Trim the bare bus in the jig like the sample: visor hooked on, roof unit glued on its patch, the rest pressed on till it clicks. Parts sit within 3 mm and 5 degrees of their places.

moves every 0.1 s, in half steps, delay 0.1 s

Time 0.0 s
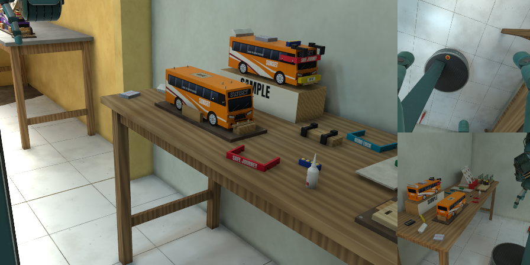C521 R360548554500600500591500541148t500416653i573542653m427542653e405520510

hold
R512512496507498500500
R532530493517492500500
R556548486527486501500
R578560480535480498500
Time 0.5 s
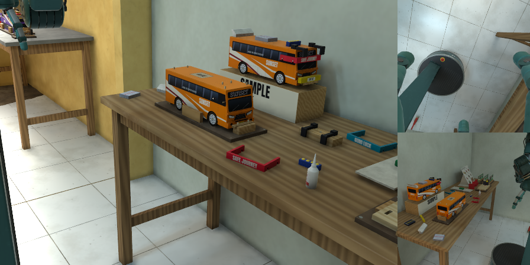C521 R364553554500600509590496544148t500416653i573542653m427542653e408524507

R593566477540474494500
R601568474539468490500
R607566472534464486500
R609562471531462481500
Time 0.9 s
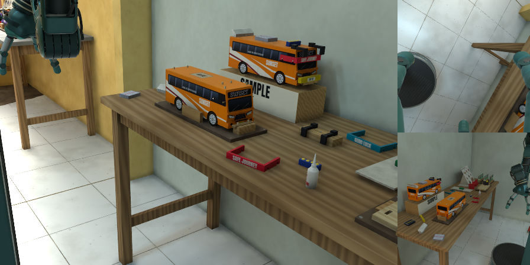C521 R385567549499593536578478559148t500416653i573542653m427542653e422538488

R609558471527460479500
R608554469525458476500
R608548469521458474500
R608544469515460473500
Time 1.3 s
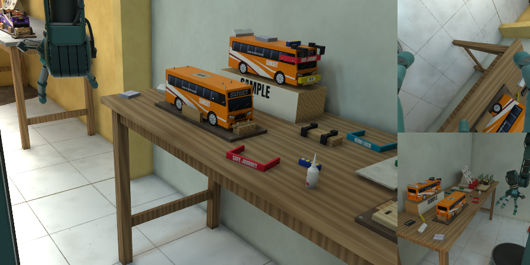C521 R409579543498584554552455572148t500416653i573542653m427542653e433543467

R609538471510460472500
R609532471507462471500
R607530472504462471500
R606528471498464470500
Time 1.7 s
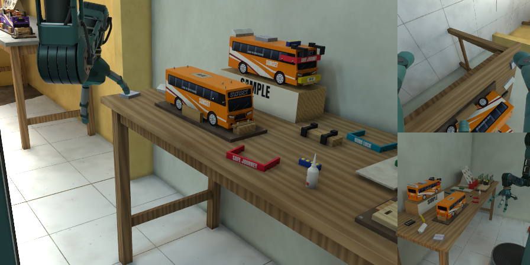C521 R432586537497580560519442579148t500416653i573542653m427542653e435543453

R607526468493464473500
R605524469490462475500
R605524469487460475500
R605522469486460476500
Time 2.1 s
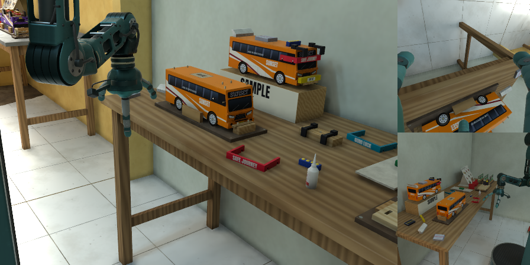C521 R455592529495583555484445582148t500416653i573542653m427542653e432543450

R609520468482456478500
R612518469482452481500
R616516471482450481500
R622512472479446480500
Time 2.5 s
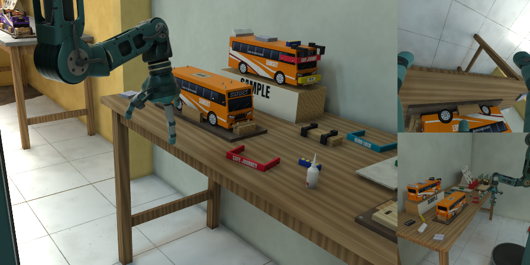C521 R478596521490590542449459576148t500416653i573542653m427542653e433544457

R626506471478444479500
R627502469476446480500
R625502467476450480500
R624500465476452480500
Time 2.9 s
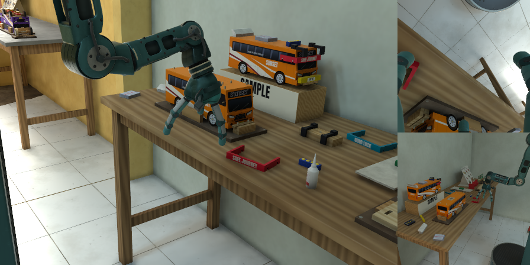C521 R504598513489597522418479553148t500416653i573542653m427542653e443543467

R617500468478456481500
R606504471479462483500
R583514479483470485500
R554522490490480490500
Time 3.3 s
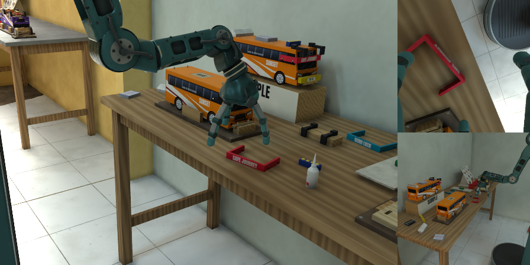C521 R527600505496600504404495527148t500416653i573542653m427542653e455540473

R527520496495490493500
hold
R502500503
hold
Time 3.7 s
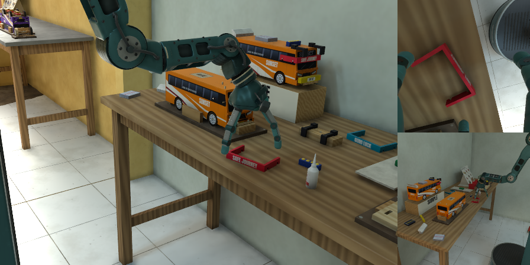C521 R532603504499600500402499521148t500416653i573542653m427542653e459539474

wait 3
R501500502
hold
hold
Rt500497499i499499500m498501499
Rt500489494i493496501m497502498
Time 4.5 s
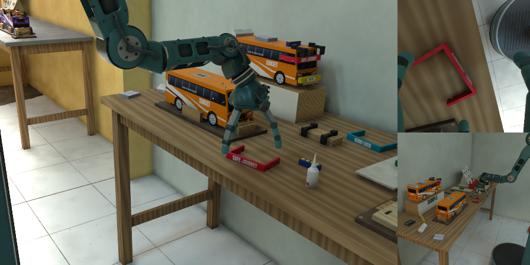C521 R533603504500600500402500521148t500416652i573542653m427542653e459539474

Rt500490495i479488506
Ri479488505m498501499
Ri479488503
Ri479488501
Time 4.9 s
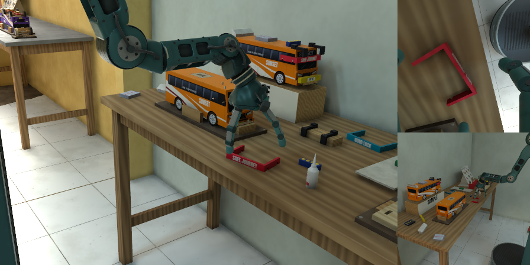C521 R533603504500600500402500521146t500405647i553531658m424544651e459539474

Ri479488499
Ri479488497
Ri481489496
Ri486492496
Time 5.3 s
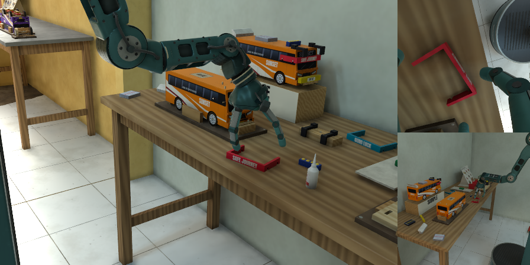C521 R533603504500600500402500521127t500405647i528516656m424544651e459539474

hold
hold
Rt500499500
hold
Rt500498499
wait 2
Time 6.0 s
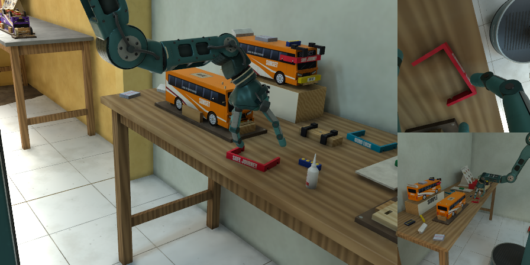C521 R533603504500600500402500521120t500403647i517510653m424544651e459539474

R499500498
hold
hold
hold
R501512502
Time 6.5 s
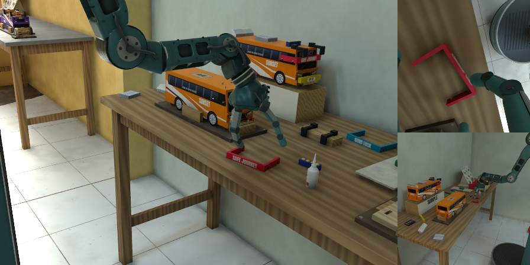C521 R533603504500600500402500521120t500403646i517510653m424544651e459539474

R501526502
R503536501
R503540501
R500538500
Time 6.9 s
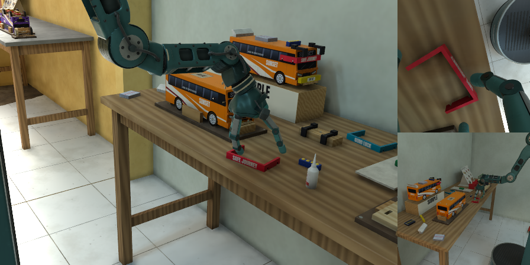C521 R533609504499600500402499521120t500403646i517510653m424544651e460538475

R500534500
R500528500501500497500
R500520500
hold
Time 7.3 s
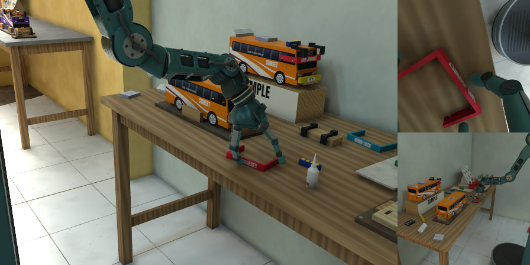C521 R533616504500600500402500521120t500403646i517510653m424544651e462538476

hold
R500500500
hold
Rt500513505i496498500m506497502
Rt500522506i495497499m508496502
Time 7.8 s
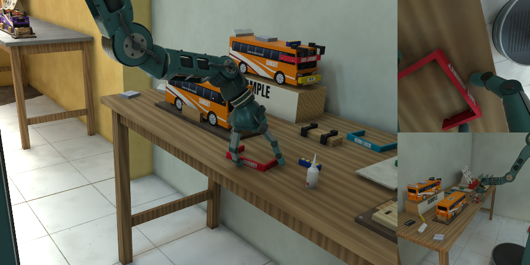C521 R533617504501600500402500521119t500403647i517510653m424544651e462538476

Rt500520504i494497499
Rt500514501i495497499m505497500
Rt500505501i496498500m501499501
Ri496498500m502499501
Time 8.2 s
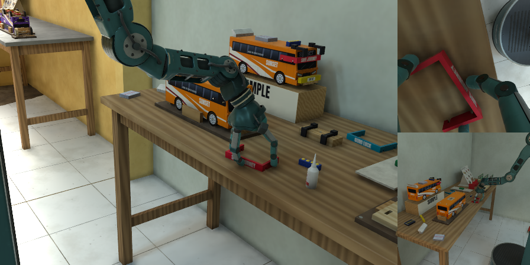C521 R533617504501600500402500521098t500423651i511506652m428542651e462538476

Ri496498500
Ri496498500
Ri496498500
Rt500518501i494497496m511494504
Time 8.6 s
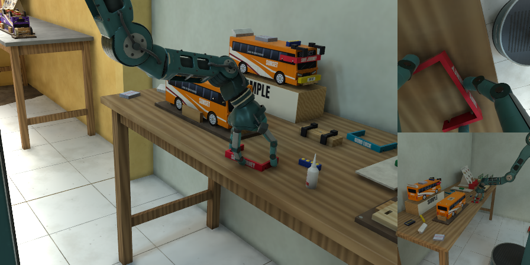C521 R533617504501600500402501521096t500423652i507504653m427542651e462538476

Rt500525501i488493491m520489506
Rt500529500i483490486m528484506
Rt500525501i483491488m531482507
Ri484492489m529484507
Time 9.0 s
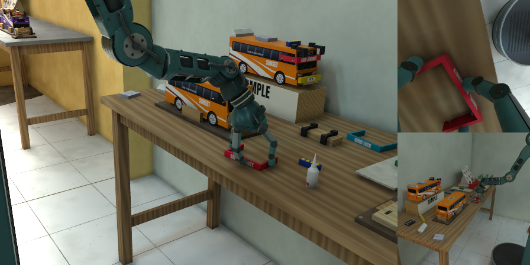C521 R533617504501600500402500521092t500429652i505503651m425543651e462538476

Rt500524501i484492489
Ri484492489
Ri484493490m529484507
R500496500500502500500i484493490m529484507
R500474500504508502500i484494490m529485507
R500452500509516503500i487496492m529485507
R497448499518534505500i487496492m529485507
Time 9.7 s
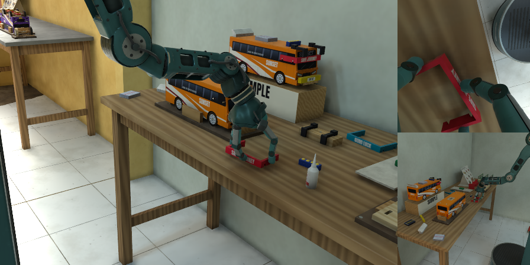C521 R533613504500600502403499525090t500429652i503501650m425543650e461538475

R495458496526554509500i487497492m529485507
R497466495532564512500i487497492m529485507
R501470497534566511500i487498492m529485507
R503472498531568510500i487498493m529485507
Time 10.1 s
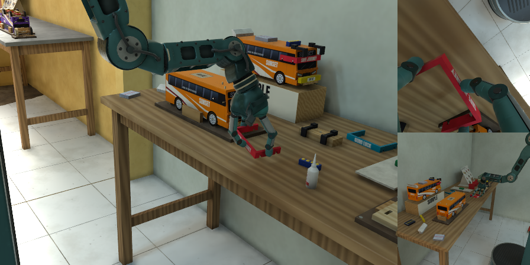C521 R532604504499597524421485559090t500429652i503502650m425543650e460539473

R508470497531570510500t499523501i487499493m529485507
R511470495530570511500t499523501i487499493m529485507
R513470491528570510500t499523501i487499493m529485507
R516470489528572510500t499523501i487500493m529486507
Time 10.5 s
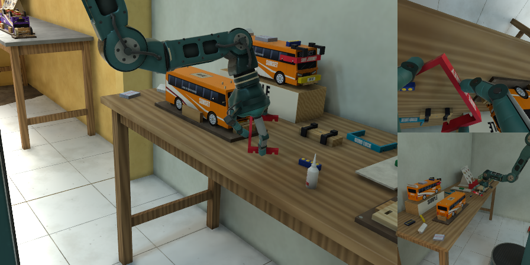C521 R534597504510589543462463585090t500429652i503502650m425543650e460539470

R518470488528572510500t499523501i487500493m529486507
R520470486526570509500t499522501i487500493m529486507
R520470484524572510500t499522501i487501494m529486507
R521468481524572510500t499522501i487501494m529486507
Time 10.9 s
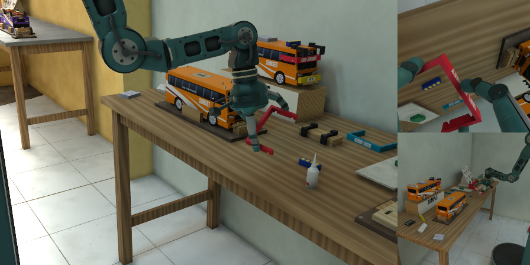C521 R539591501531581550512445582090t500429652i503502650m425543650e460539468

R519468482523572509500t499522501i487501494m529486507
R517470483521572510500t499522501i487502494m529486507
R517470486522572511500t499521501i487502494m528486507
R516466491524574510500t499521501i487502494m528486507
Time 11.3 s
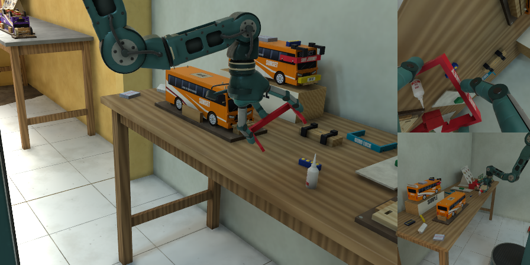C521 R543584497550576540555435553091t500429652i503502650m425543650e461539467

R514466495524574510500t499521501i487502494m529486507
R513466498522572511500t499521501i487502494m529486507
R512468499522572511500t499521501i487502494m528486507
R511468502524572513500t499521501i488502494m528487507
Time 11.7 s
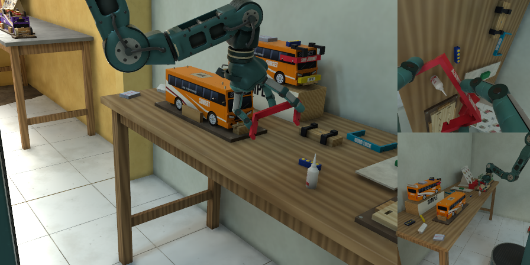C521 R547576496562575522577436504091t500429652i503502650m425543650e463539467

R511466502524572513500t499521501i488502494m529487507
R511464502524572513500t499521501i488502494m529487506
R512464499523572516500t499521501i488502495m529487507
R511464495523572516500t499521501i488502495m529487507
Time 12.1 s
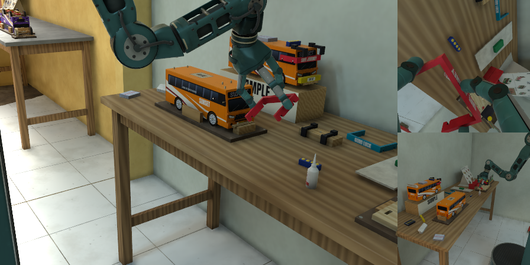C521 R549569496560580501570448452091t500429652i503502650m425543650e467537469

R512464492523572516500t499521501i488502495m528487507
R513462491524572517500t499521501i488501494m528487506
R514460488522572519500t499521501i488501494m528487507
R513460486522572519500t499521501i488501494m528487507
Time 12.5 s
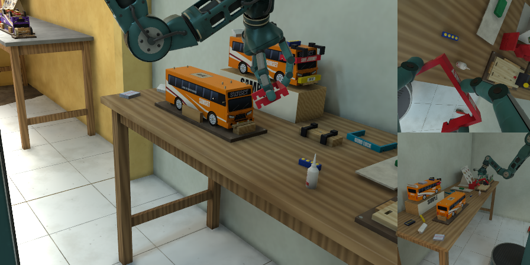C521 R551561494546588487538467414091t500429652i503502650m425543650e473534470

R511460488522572519500t499521501i488502495m529487507
R511458488524572517500t499521501i488502495m529488507
R512458489525570519500t499521501i488502495m528488507
R512460489525570519500t499521501i488501494m528488507
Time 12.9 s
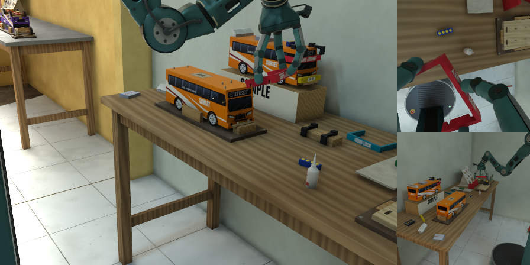C521 R553552491524596484490486402091t500429652i503502650m425543650e482529471

R510460490525568519500t499521501i488501494m528488507
R510464490524564517500t499521501i488501494m529488507
R509470492520556515500t499521501i488501495m529488507
R507478493515544511500t499521501i488501495m528488507
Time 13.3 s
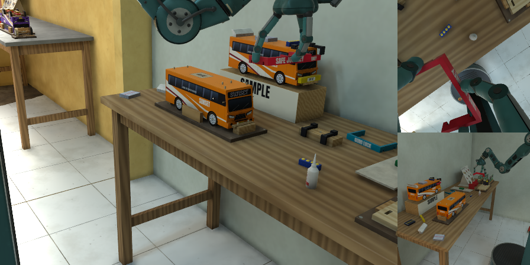C521 R555544489505600495445498416091t500429652i503502650m425543650e489524469

R505486497510530508500t499521501i488501494m528488506
R503494498505516504500t499521501i488501494m528488507
Rt499521501i488501494m528488507
Rt499521501i488501494m528488507
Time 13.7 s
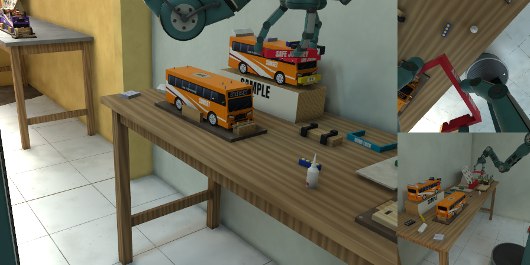C521 R556542489499600501430500428091t500429652i503502650m425543650e491522468

Rt499521501i488501494m528489507
Rt499521501i488501494m528489507 B500500501
Rt499520501i488501494m528489507 B503500508
Rt499520501i488501494m528489507 B508500521
R501500504t499520501i488501494m528489506 B514500537
Rt499520501i488501494m528489506 B519501551
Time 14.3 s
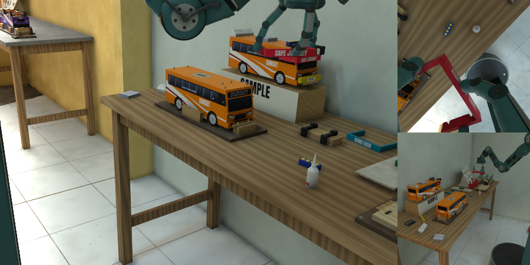C521 R556541493499600501432500426091t500429651i503502650m425543650e492522470

Rt499520501i488501494m528489506 B522501562
Rt499520501i488501494m528489507 B525502568
R499500503t499520501i488501494m528489507 B526502572
Rt499520501i488501494m528489507 B526502571
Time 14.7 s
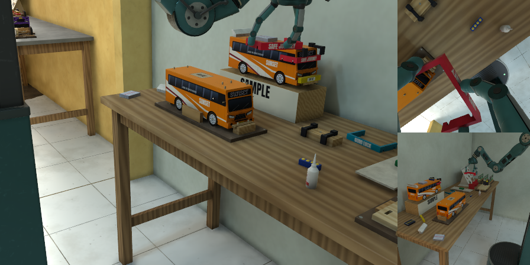C521 R555542522499600501446500416091t500429651i503502650m425543650e495522488

Rt499520501i488501494m528489507 B525502566
Rt499520501i488501494m528489507 B523501559
Rt499520501i488501494m528489507 B519501550
Rt499520501i488501494m528490507 B513501537
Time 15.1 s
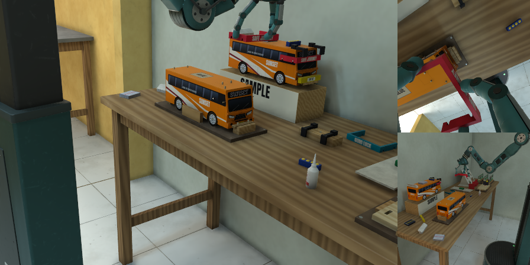C521 R547542554499600500465500407091t500429651i503502650m425543650e496522509

Rt499520501i488501494m529490507 B508500523
R499496492t499520501i488501494m529490507
Rt499520501i488501494m529490507
Rt499520501i488501494m529490507
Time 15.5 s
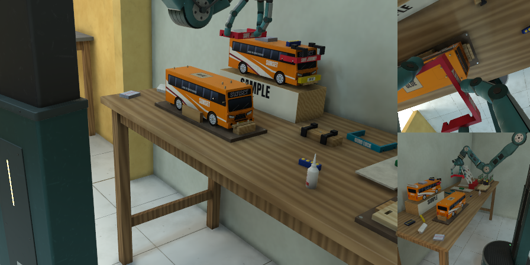C521 R543542566499600500472500404091t500429651i503502650m425543650e495522516

Rt499520501i488501494m529490507
Rt499520501i488501494m529490507
Rt499520501i488501494m529490507
Rt499520501i488501494m529490507
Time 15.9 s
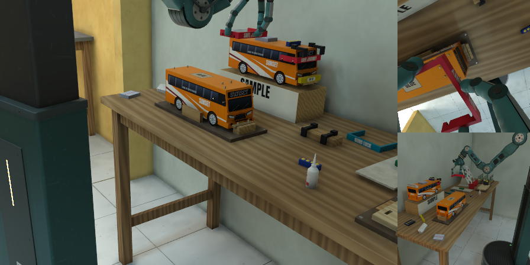C521 R543542565499600500472500404091t500429651i503502650m425543650e495522516

Rt499520501i488501494m529490507
Rt499520501i488501494m529490507
Rt499520501i488501494m529490507
R500502500t499520501i488501494m529490507
